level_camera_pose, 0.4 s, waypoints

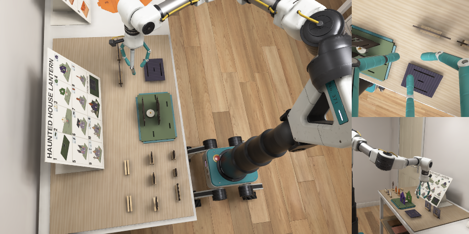R -46 1035 586, 3 98 -18, 8 18 98, 47, tips 0 -30 200, 25 15 199, -26 15 200. Base. Camera 1174, 12 94 33, 99 -12 0
R488759397503598482508518598047t500500500i500500500m500500500 B500500500

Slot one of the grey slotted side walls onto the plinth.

R481760408501599490560507580047t500501500 B500501500
